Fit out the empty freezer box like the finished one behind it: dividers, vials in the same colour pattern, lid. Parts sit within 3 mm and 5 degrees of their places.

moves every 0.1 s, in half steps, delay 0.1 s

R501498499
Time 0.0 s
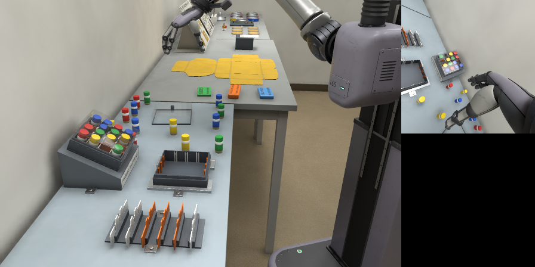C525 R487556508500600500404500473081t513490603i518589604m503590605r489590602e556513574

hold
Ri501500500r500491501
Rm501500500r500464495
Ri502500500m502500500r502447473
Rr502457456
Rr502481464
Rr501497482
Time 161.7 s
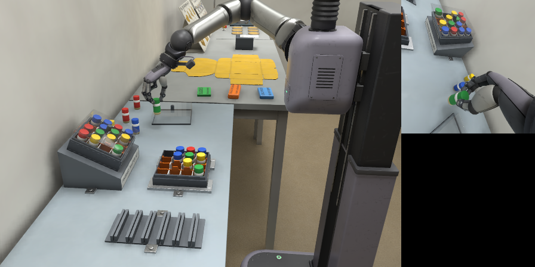C525 R463603531500600501408500461016t513525605i520553605m506554606r491536547e539538589

R535488367497484500500e449474449
R535488367499486499500e448478444
R536488368499486499500
R536488368500486500500
R535486367500486500500
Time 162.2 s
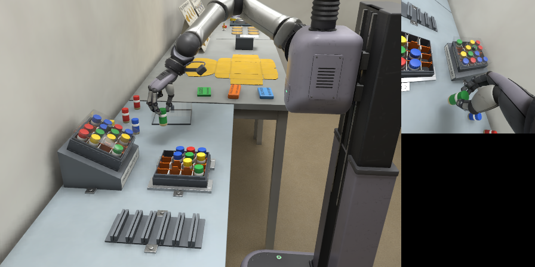C525 R471600500501600500413500450016t513525605i520553605m506554606r491536547e526531574

R536486365500484500500e451482414
R535488367500486500500e453488412
R536488368499486501500e457492407
R535492372499486501500e463492404
R529510391499488501500e468502414
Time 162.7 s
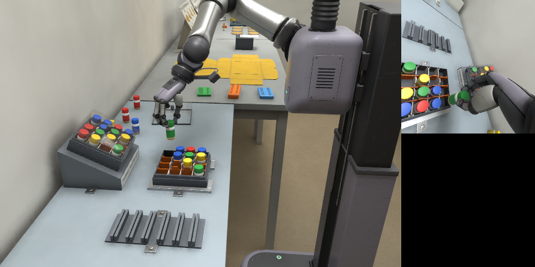C525 R478598475500600500419500442016t513525605i520553605m506554606r491536547e518528559

R523532415500490500500e470516429
R513546450
R507544477
R503534494
R501520501
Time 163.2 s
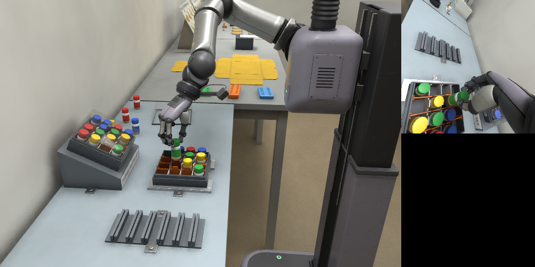C525 R482605461500600500422500438016t513525605i520553605m506554606r491536547e512532544

hold
hold
hold
R500512497
R500526497
R500544497
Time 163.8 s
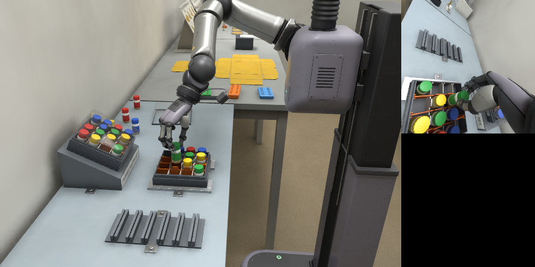C525 R482607461500600500422500438016t513525605i520553605m506554606r491536547e511532544

R500554497
R500550500
R500538500
R500520500
hold
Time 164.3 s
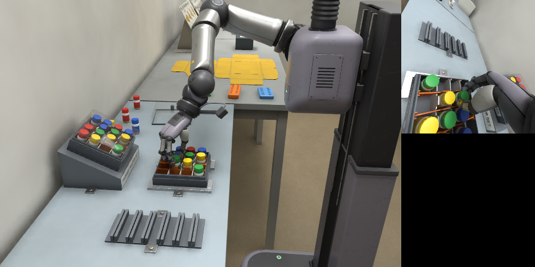C525 R481616461500600500422500438016t513525605i520553605m506554606r491536547e509538542

hold
Rt501512497i499495499m499494498
Rt500504499i500498499m500498499
Rt500499500i500501500m500501500
Rt500498500i500502500m500502500
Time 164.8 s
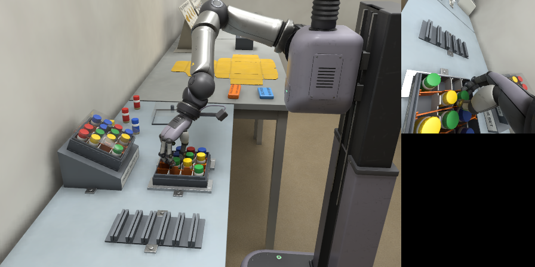C525 R481617461500600500422500438017t512524605i520553605m505554606r491536547e509539542

Rt500497500i500504500m500504500
R501500499t500497500i500505500m500505500
Rt500497500
Ri500502500m501504501
R501496499t500499500m500501500r500499503
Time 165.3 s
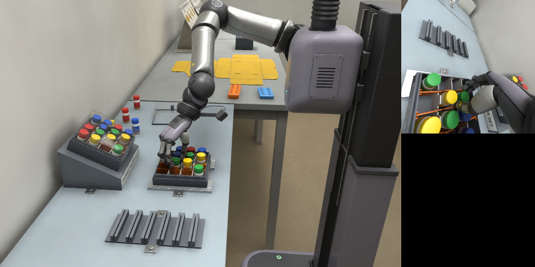C525 R481618461500600500422500438027t512519605i520558605m505559605r491536547e509539542

R501480499t500501500m500499500r500498505
R499460501r500498506
R494434513500498500500r500499505e518464525
R486422530501496501500e525458541
R468440565502494504500r500500502
